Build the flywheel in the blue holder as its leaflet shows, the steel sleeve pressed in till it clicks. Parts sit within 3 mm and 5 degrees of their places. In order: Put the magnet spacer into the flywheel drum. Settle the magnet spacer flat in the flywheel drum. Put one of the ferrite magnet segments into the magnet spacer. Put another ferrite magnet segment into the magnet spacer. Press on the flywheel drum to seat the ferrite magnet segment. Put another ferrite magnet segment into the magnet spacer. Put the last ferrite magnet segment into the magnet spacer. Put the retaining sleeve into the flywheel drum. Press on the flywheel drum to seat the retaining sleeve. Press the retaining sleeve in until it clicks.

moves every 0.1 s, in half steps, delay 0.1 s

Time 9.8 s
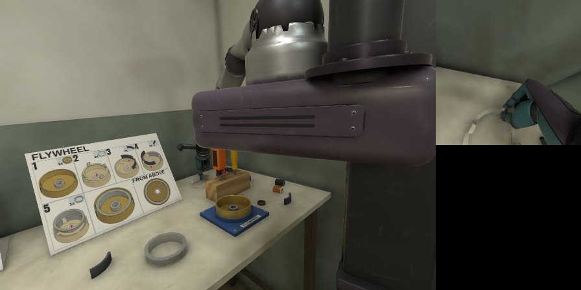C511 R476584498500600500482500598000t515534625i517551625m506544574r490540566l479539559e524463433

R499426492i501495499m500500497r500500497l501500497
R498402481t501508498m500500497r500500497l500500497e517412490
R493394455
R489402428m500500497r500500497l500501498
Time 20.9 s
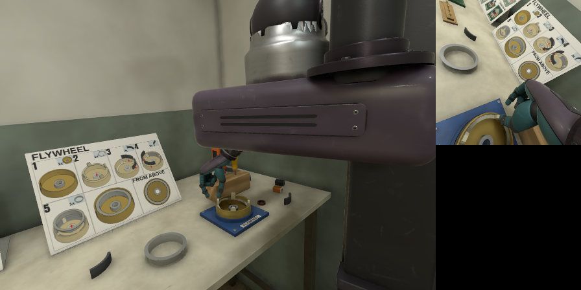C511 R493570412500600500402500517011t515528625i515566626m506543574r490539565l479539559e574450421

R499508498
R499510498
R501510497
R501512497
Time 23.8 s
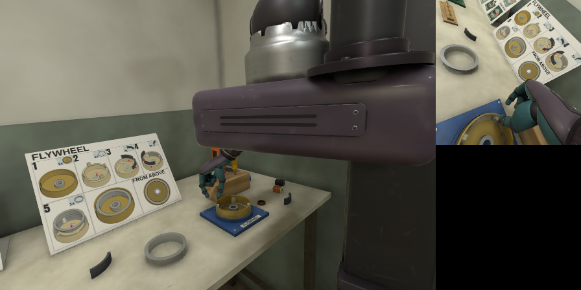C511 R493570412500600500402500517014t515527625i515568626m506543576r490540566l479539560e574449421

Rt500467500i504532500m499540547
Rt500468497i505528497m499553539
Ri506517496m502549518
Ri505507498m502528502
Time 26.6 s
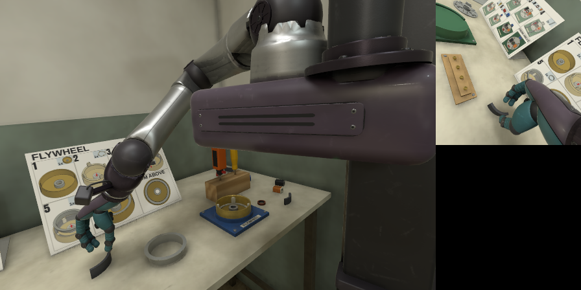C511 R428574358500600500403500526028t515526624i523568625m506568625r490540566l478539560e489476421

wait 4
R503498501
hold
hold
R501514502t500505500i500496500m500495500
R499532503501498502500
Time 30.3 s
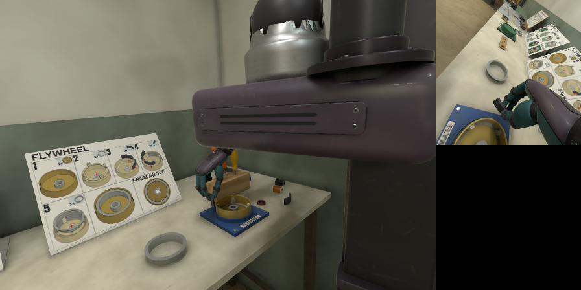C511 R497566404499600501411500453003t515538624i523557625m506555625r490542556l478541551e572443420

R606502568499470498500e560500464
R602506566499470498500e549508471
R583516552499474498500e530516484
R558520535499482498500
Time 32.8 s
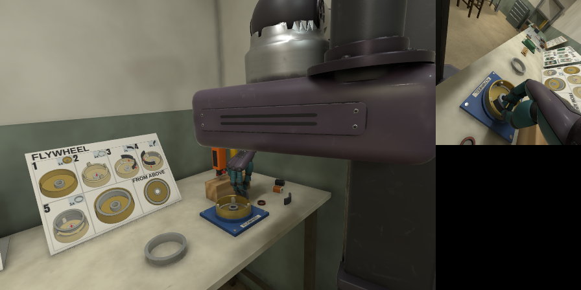C511 R518571418496600499430496428003t515538624i523557625m506555625r489542556l478542551e583450416

R500510500
R501510497
R501510497
R499510498
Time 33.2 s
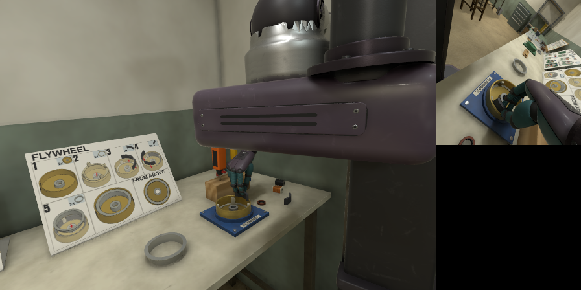C511 R518573418495600498432495427003t515538624i523557625m506555625r489542556l478542551e583452416

R499510498
R499510498
R499508498
hold
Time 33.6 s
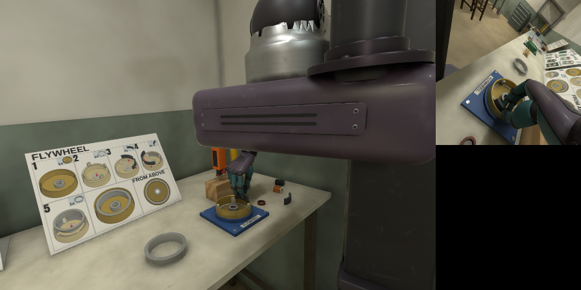C511 R518575418495600498432495427003t515538624i523557625m506555625r489542556l478542551e582454416

hold
hold
Rt500508498i499496499m500496498r500501500
R499496498t500503499i500499499m500499499r500501500
R499494498t500499500i500501500m500501500r500499500
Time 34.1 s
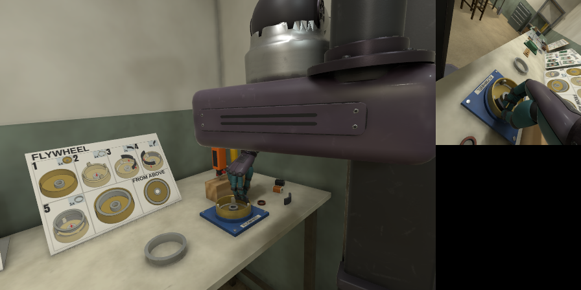C511 R518575418495600499432495427004t515537624i523557625m506555625r490543556l478542551e582454417

R499490498t500497500i500503500m500503500r500499500
R501476497500502500500t500495500i500505500m500505500
R501462497500508500500t500489500i500511500m500512500r500499504l500500503
R502448499500518500500t500491500i500508500m500510500l500499503
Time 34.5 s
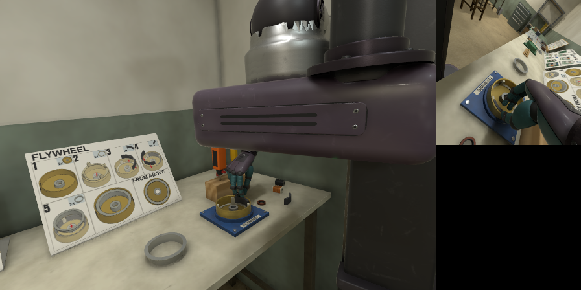C511 R518573418495600498431495428012t515533624i523561625m506559625r490542556l478542551e583451415

R502442499500530500500r500499507l501498506
R505436502500540500500
R509436505502544499500r500500504l500500503
R517436508499546498500r500500502l500500502
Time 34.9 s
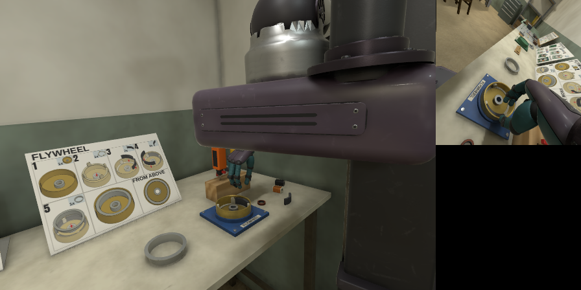C511 R519562419495600500419496442027t515526624i523568625m506568625r490540563l479539557e588441408

R524440513499546498500r500500502
R531446521500546500500
R538456527500546500500l501500501
R544466530500546500500
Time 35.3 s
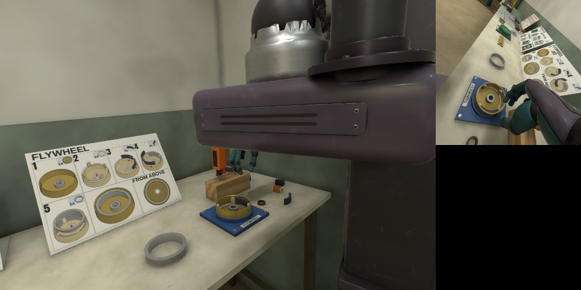C511 R523552422496600501406496466028t515525624i523568625m506568625r490540566l478539559e594432398

R549474535500546500500e521474453
R552484538500546500500e510472465
R553492540500546500500e500472476
R553496540500546500500e496474482
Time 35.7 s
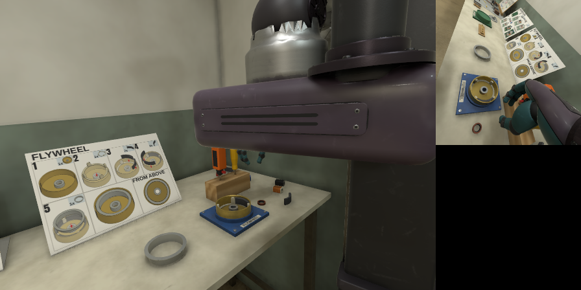C511 R531548427496600502401496491028t515525624i523568625m506568625r490540566l479540559e597429392

R553498540499546498500e496478486
R553498540501546497500e495480489
R551500540501546497500e493482494
R550500543502546499500e490484498
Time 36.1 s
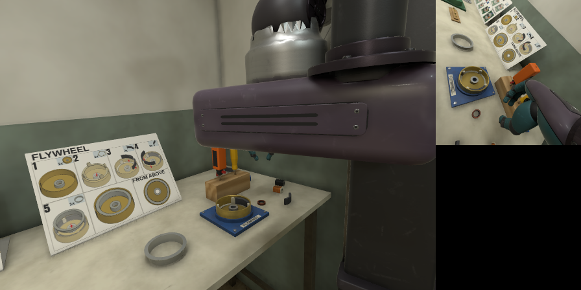C511 R540547435497600502402497519028t515525624i523568625m506568625r490540566l479540559e596424389

R546498547500546500500
R537498553500546500500
R528500557500546500500
R515500563500546500500
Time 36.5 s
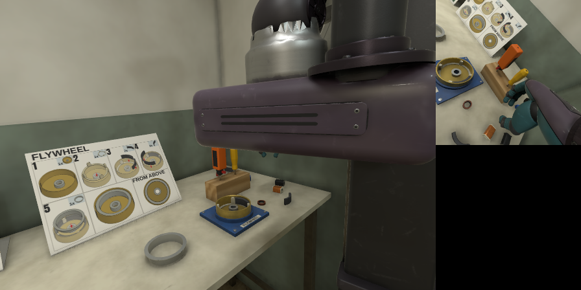C511 R549547444498600503413497549028t515525624i523568625m506568625r490540566l479540559e595423389

R505500564499546498500
R489498564499546498500
R477498561499546498500
R466498557500546500500
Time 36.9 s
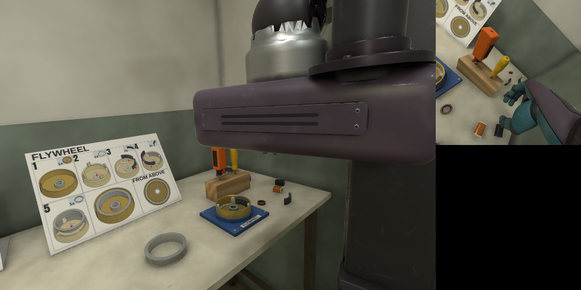C511 R550548456499600502430498571028t515525624i523568625m506568625r490540566l479540559e594425392

R459498554502544499500
R458498552502546499500
R455498551502546499500
R454498549500546500500
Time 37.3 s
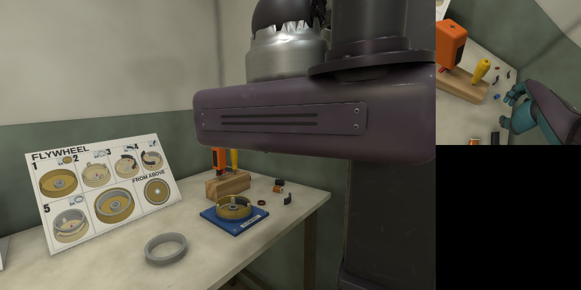C511 R543548466500600502452498588028t515525624i523568625m506568625r490540566l479540559e593430397

R454498549500546500500
R454498549500546500500
R452498550500546500500e471538548
R453498552500546500500e464536551
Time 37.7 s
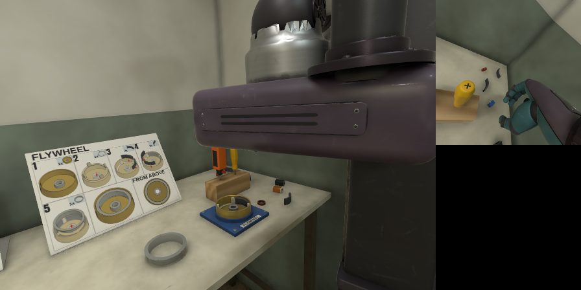C511 R537548474500600502476499597028t515525624i523568625m506568625r490540566l479540559e591434403

R454500549500546500500e458532552
R455500551502546499500e448528554
R454504549499546498500e443530554
R454510549499544498500
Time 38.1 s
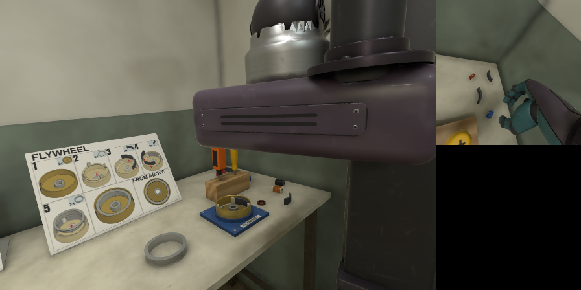C511 R529548483500600501504499600028t515525624i523568625m506568625r490540566l479540559e584440412

R457518546500546500500
R460526542502546499500
R465534538502546499500
R470546531500546500500
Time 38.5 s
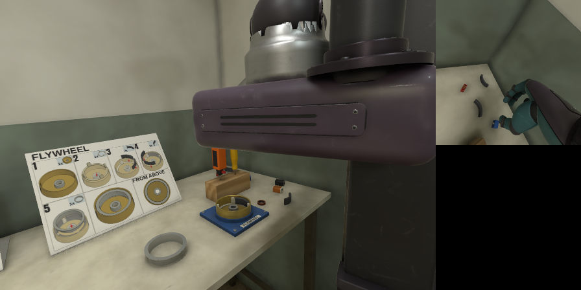C511 R520551493500600501535499594028t515525624i523568625m506568625r490540566l479540559e569449423

R477554526500546500500e436568538
R483560516500546500500
R489562509500546500500
R495564502500546500500
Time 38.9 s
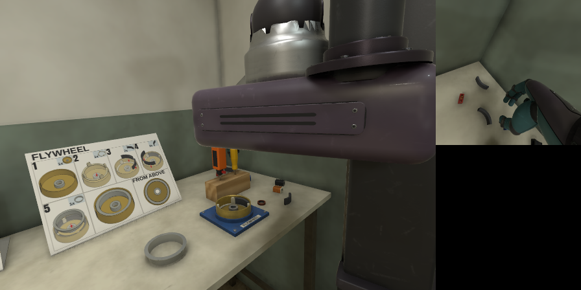C511 R516561498500600500560500580028t515525624i523568625m506568625r490540566l479540559e558461429

R498562501500544500500
R499554498502536499500
R499540498502528499500
R501522497
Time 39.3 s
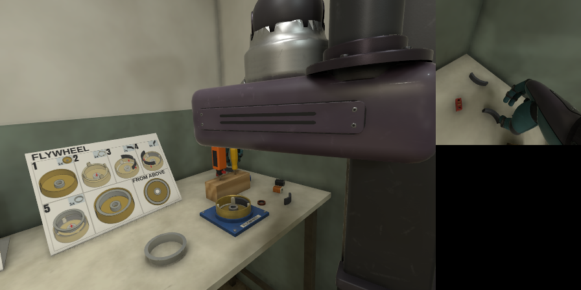C511 R516572498500600500578500563028t515525624i523568625m506568625r490540566l479540559e550470431

hold
hold
hold
hold
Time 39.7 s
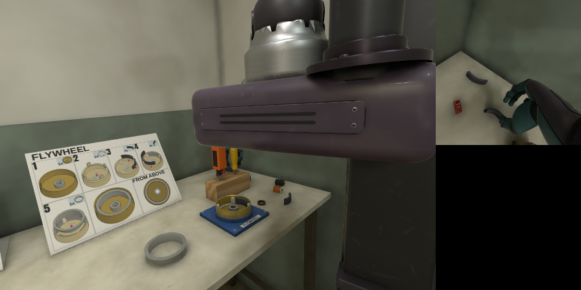C511 R516574498500600500581500559028t515525624i523568625m506568625r490540566l479540559e549471431

hold
R501496497
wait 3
R500514500t500505500i500496500m500495500
R498532501501498502500
R498546501t500505500i500496500m500495500
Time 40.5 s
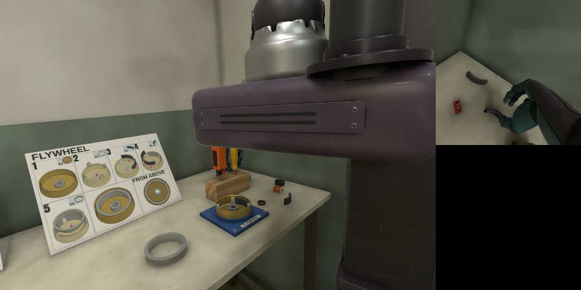C511 R516576499500600500581500559021t515529624i523565625m506564625r490540566l479540559e548473431

R499548498t500504500i500496500m500495500e490540498
R499536498t500504500i500496500m500495500
R501524497500500500500t500504500i500496500m500495500
Rt500504500i500496500m500495500
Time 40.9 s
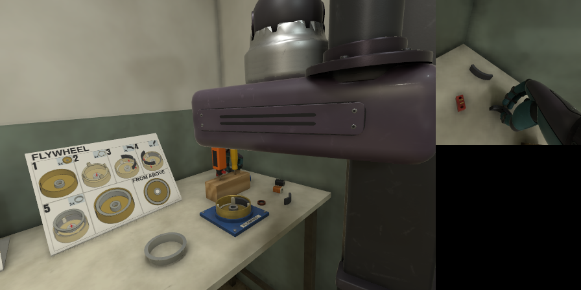C511 R516583499500600500580500560011t515533624i523560625m506559626r490540566l479540559e547479431

R501502497t500504500i500496500m500495500
Rt500504500i500496500m500495500
R499496498t500505500i500495500m500495500
R501480497t500499500i500495500m500500499
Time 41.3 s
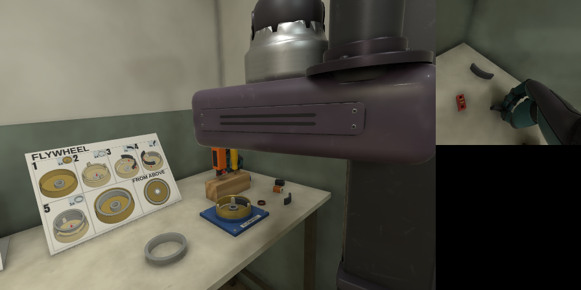C511 R516584499500600500580500560004t515536625i523556626m506554626r490540566l479540559e546479431

R501458497t500502499i500498500m500498499
R501424497t500507498i500499499m500496498
R501396497t501513496i499498498m500494497r500500497l500500498
R501376497t501515495i499496498m499493497
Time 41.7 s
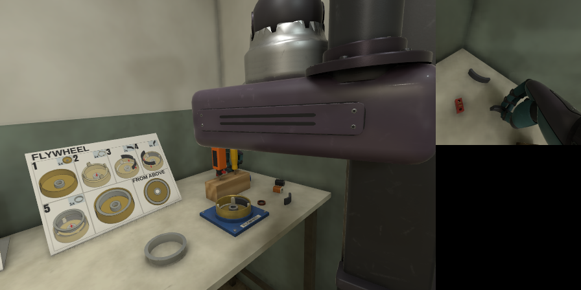C511 R516573499500600500580500560002t515537625i524555625m507554626r490540565l479540559e550471431

R501366497t501513496i499495498m499493497r500500497l501500497e532416492
R499364498i499494498r500500497e530420489
R501362497l501501498e527422486
R501362497r500500497l500500498e521422484
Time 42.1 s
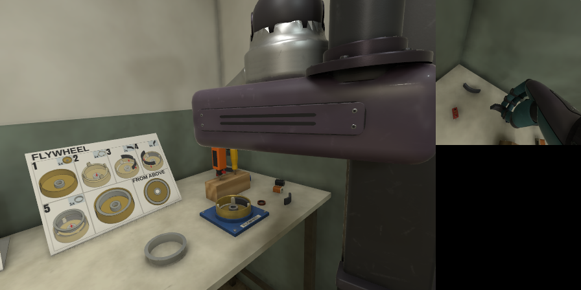C511 R516550499500600501580500560002t515538625i524555625m506553626r490540561l479540556e555456430

R500362496
R500362496r500501497l500500498
R501366497
R501388497r500501497l500501498
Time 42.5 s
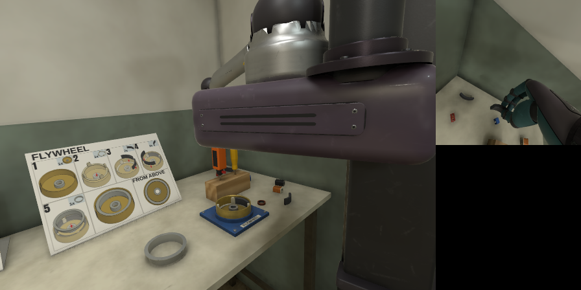C511 R516526499500600501580500560002t515538625i524555625m506553626r490541558l479540553e558442426

R499416498
R501452497
R501478497r500501499l500501499
hold
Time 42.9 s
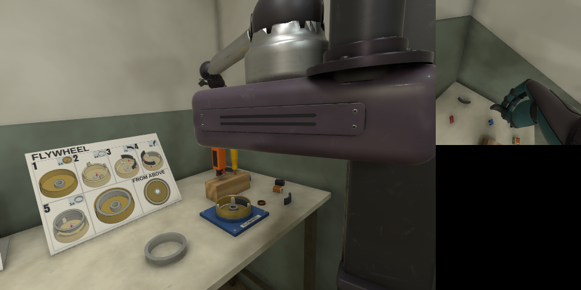C511 R516515499500600500580500560002t515538625i524555625m506553626r490542557l478541552e558436424

hold
B499500500
B494505500
B483514500
B472525500
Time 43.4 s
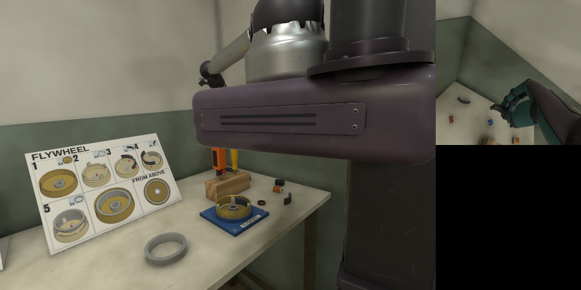C511 R516516498500600500580500560002t515538625i524555625m506553626r490542556l478542551e559436420

B462533500
B457538500
B455538500
B458536500
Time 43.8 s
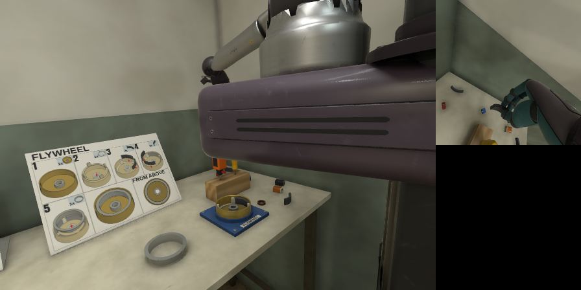C511 R521515475500600500580500560002t515538625i524555625m506553626r490542556l478542551e564436397

B464531500
B473523500
B485513500
hold
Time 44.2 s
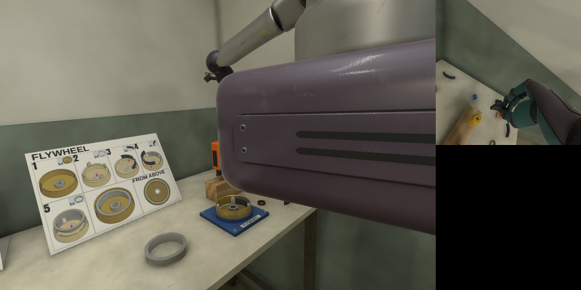C511 R525515457500600501580500560002t515538625i524555625m506553626r490542556l478542551e567436382

hold
hold
hold
hold
